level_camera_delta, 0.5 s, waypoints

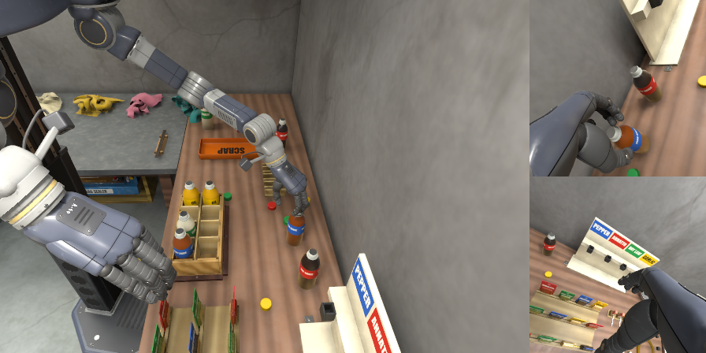R -173 385 240, 0 100 0, 99 0 -14, 96, tips 15 -12 123, 21 106 124, 4 106 125, -13 107 122, -28 104 102. L 90 659 625, 0 100 1, -82 0 57, 42, tips 15 -18 124, 24 -75 126, 7 -76 125, -10 -40 66, -21 -39 59. Base. Camera 834, 2 66 75, 100 -4 0

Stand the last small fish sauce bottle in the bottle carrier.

R500500500 L539501511499498500501t500500500i500500500m500500500r500500500l501500499
